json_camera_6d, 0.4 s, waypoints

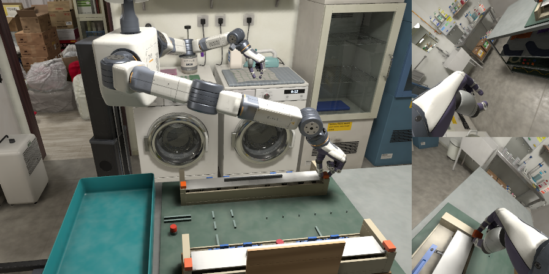R 402 122 1078, -5 88 46, 100 1 9, 5, tips 15 33 124, 16 61 125, 6 44 72, -10 40 63, -21 39 57. L 261 -311 1632, 13 88 46, -89 -10 44, 7, tips 15 -31 124, 15 -62 125, 6 -43 74, -10 -40 66, -22 -39 59. Camera 717, -1 -88 -47
{"right": {"position": [0.402, 0.122, 1.078], "rotation": [-0.078, -0.468, 0.880, 0.995, 0.012, 0.094], "gripper": 0.005, "thumb": [0.015, 0.033, 0.124], "index": [0.016, 0.061, 0.125], "middle": [0.006, 0.044, 0.072], "ring": [-0.010, 0.040, 0.063], "little": [-0.021, 0.039, 0.057]}, "left": {"position": [0.261, -0.311, 1.632], "rotation": [-0.437, 0.470, -0.767, -0.890, -0.104, 0.443], "gripper": 0.007, "thumb": [0.015, -0.031, 0.124], "index": [0.015, -0.062, 0.125], "middle": [0.006, -0.043, 0.074], "ring": [-0.010, -0.040, 0.066], "little": [-0.022, -0.039, 0.059]}}

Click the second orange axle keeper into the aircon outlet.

{"right": {"position": [0.402, 0.119, 1.076], "rotation": [-0.078, -0.468, 0.880, 0.995, 0.012, 0.094], "gripper": 0.000, "thumb": [0.016, 0.048, 0.120], "index": [0.017, 0.047, 0.120], "middle": [0.006, 0.044, 0.068], "ring": [-0.010, 0.040, 0.059], "little": [-0.020, 0.039, 0.054]}, "left": {"position": [0.261, -0.311, 1.632], "rotation": [-0.437, 0.470, -0.767, -0.890, -0.104, 0.443], "gripper": 0.007, "thumb": [0.015, -0.031, 0.124], "index": [0.015, -0.062, 0.125], "middle": [0.006, -0.044, 0.074], "ring": [-0.010, -0.040, 0.067], "little": [-0.021, -0.039, 0.059]}}
